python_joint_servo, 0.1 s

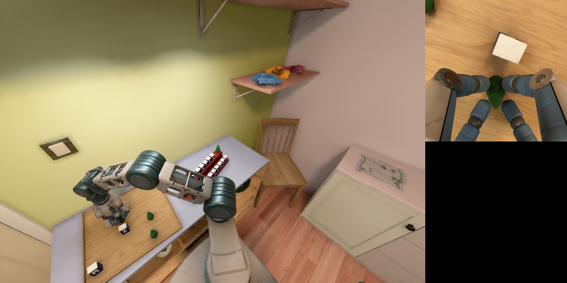R joints 32 -77 54 67 0 59 -17, 551 265 855, 0 0 -100, 47 88 0, 29, tips 0 -24 157, 24 0 158, 0 24 157, -24 0 157. Torso joints 596. Base. Camera 7 109 1581, 61 -50 -62, -64 -77 0
arm.servo_j([0.558, -1.347, 0.941, 1.171, -0.002, 1.032, -0.294])
arm.gripper.move(0.029)
arm.move_thumb(0.000, -0.024, 0.157)
arm.move_index(0.024, 0.000, 0.158)
arm.move_middle(0.000, 0.024, 0.157)
arm.move_ring(-0.024, 0.000, 0.157)
torso.move(0.596)
base.move(0.000, 0.000, 0.000)

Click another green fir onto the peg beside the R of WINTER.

arm.servo_j([0.559, -1.347, 0.939, 1.172, -0.002, 1.034, -0.295])
arm.gripper.move(0.028)
arm.move_thumb(0.000, -0.022, 0.157)
arm.move_index(0.022, 0.000, 0.157)
arm.move_middle(0.000, 0.022, 0.157)
arm.move_ring(-0.021, 0.000, 0.157)
